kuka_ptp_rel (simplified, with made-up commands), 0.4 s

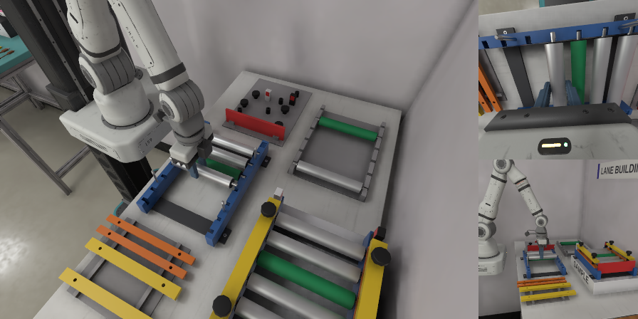R joints 13 15 136 0 29 -17, 401 -79 939, 0 0 -100, -6 100 0, 29. Torso joints 522. Base. Camera 726 -386 1501, -34 53 -78, 86 51 -3

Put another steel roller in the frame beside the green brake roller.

PTP_REL {A1 0.19, A2 1.11, A3 0.03, A4 0.30, A5 -1.02, A6 -0.95}
GRIP(1.0)
